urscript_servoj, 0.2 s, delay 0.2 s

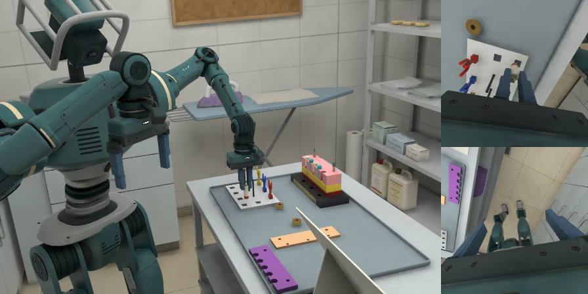R joints 96 34 -65 106 -76 115 -103, 396 -128 1229, 0 0 -100, 0 -100 0, 110. L joints 39 107 -76 128 78 -54 -6, 231 439 939, 0 0 -100, -55 -83 0, 15. Torso joints 491. Base. Camera 1064 -689 1573, -60 73 -33, 78 62 -6
servoj([1.6827, 0.5870, -1.1393, 1.8497, -1.3254, 2.0131, -1.8029]) # right
rq_move(0) # right
servoj([0.6887, 1.8682, -1.3307, 2.2396, 1.3560, -0.9496, -0.1132]) # left
rq_move(221) # left
set_torso([0.491])
set_base([0.000, 0.000, 0.0000])

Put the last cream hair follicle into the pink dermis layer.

servoj([0.8033, 1.8858, -1.2290, 2.1233, 1.5578, -1.1126, 0.2438]) # left
rq_move(235) # left
